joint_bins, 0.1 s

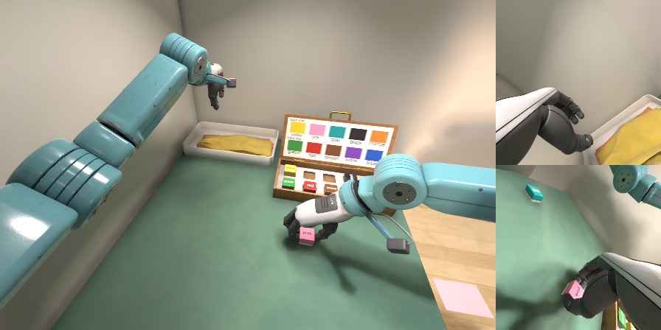R joints 94 54 -98 117 87 -43 -23, 453 -131 22, 14 -2 -99, 15 99 0, 28, tips 16 26 124, 21 70 125, 4 68 125. L joints 88 2 -41 47 22 -61 25, 781 87 193, 33 -4 -94, -94 10 -33, 33, tips 15 -23 124, 21 -71 125, 4 -71 125. Torso joints 256. Base. Head 0 40. Camera 174 0 460, 76 0 -64, 0 -100 0

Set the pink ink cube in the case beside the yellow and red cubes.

128 128 128 128 128 128 128 36 128 128 128 128 128 128 128 128 128 128 128 128 128 128 128 128 88 128 128 128 128 128 128 128 128 128 128 128 128 128 128 128
